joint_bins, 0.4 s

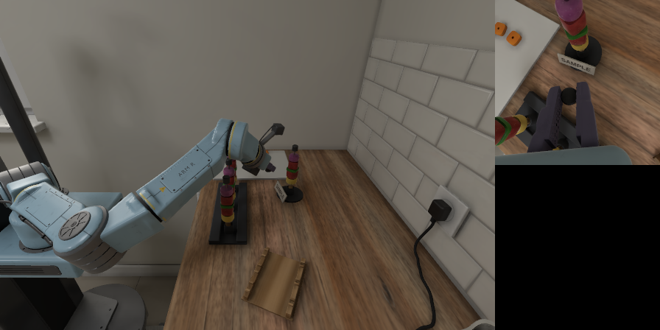R joints 41 85 112 82 115 -76 20, 735 38 149, 53 52 -67, 70 -72 0, 17. Torso joints 493. Camera 668 -561 503, 0 87 -50, 100 0 1

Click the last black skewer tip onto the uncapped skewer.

142 83 114 174 105 136 234 0 128
